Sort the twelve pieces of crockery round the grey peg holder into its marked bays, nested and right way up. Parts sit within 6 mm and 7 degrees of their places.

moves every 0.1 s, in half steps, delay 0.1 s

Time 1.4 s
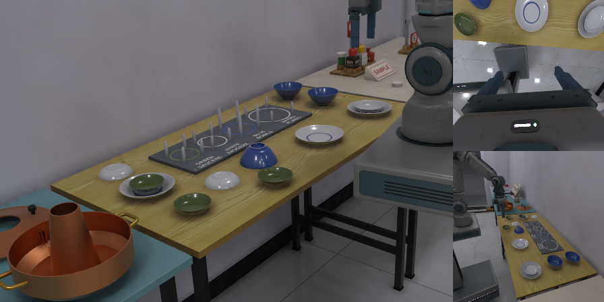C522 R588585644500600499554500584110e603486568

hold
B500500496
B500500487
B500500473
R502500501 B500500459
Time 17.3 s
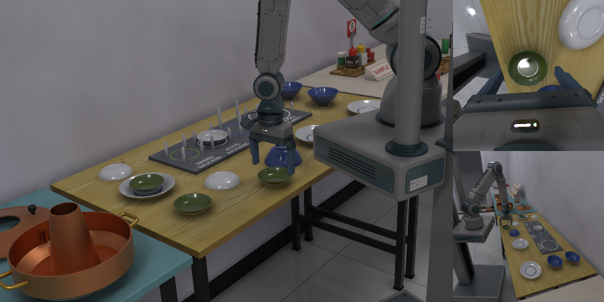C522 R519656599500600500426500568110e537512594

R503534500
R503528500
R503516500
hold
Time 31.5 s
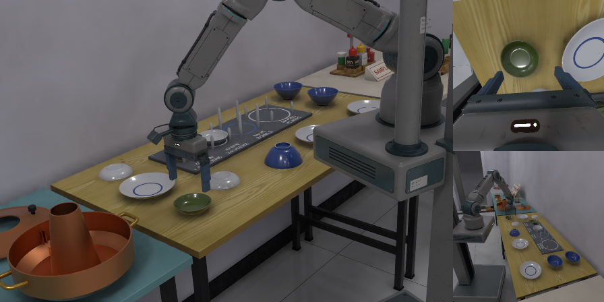C522 R465652569500600501426500567110e524529571

R502520480
hold
hold
R502516501
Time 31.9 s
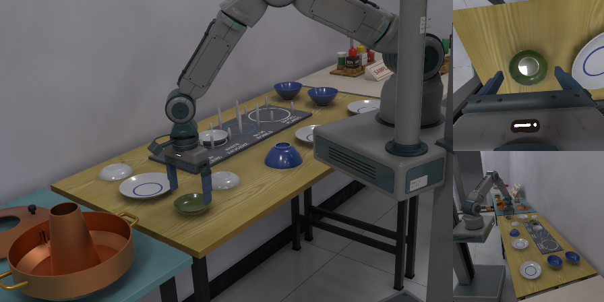C522 R465655567500600500426500568110e523531569

R502532501
R502536501
R500526500
R503514500
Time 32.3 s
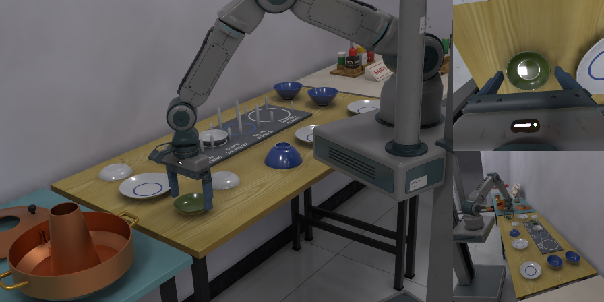C522 R465661567500600500426500568110e521535570

R500504500
R500500500
R500500500500500500460
R500500500500500500460
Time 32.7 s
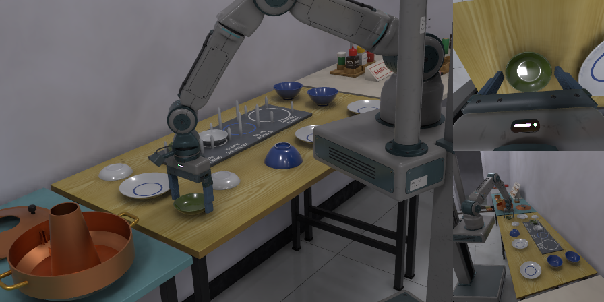C522 R465662567500600500426500568097e521535570

R500500500500500500460
R500500500500500500490
R500496500500500500490
R500476500500500500490
R500456500
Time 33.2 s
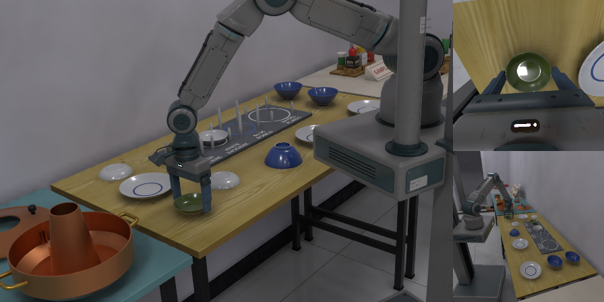C522 R465660567500600500426500567097e521534570

R502444501
R502450501
R500468500
hold
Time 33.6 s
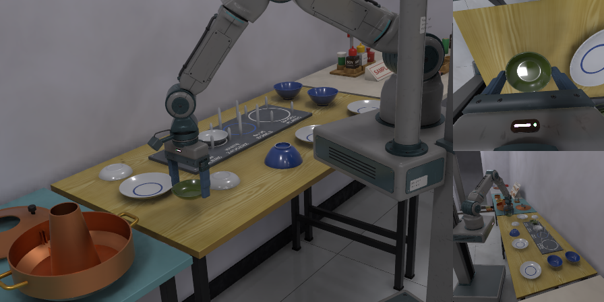C522 R465651567500600500426500568097e525528570

hold
hold
R501484513
R498470530
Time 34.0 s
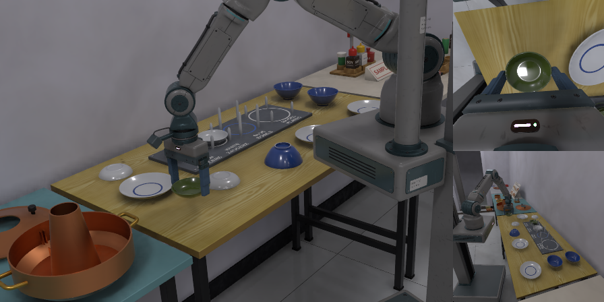C522 R465650567500600500426500567097e525527571

R493466561
R489472588
R487482606
R487488608e497502557
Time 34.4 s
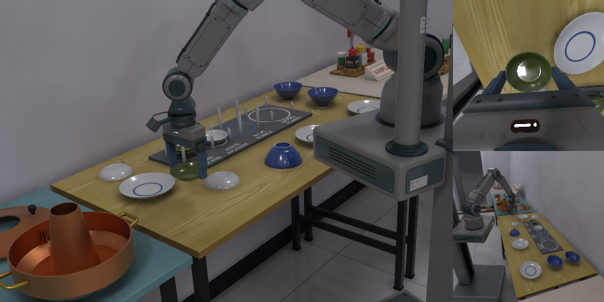C522 R463644584500600500426500567097e526525581

R487494608e494508554
R487496608e494512557
R488498611e494516560
R488498611e493520559
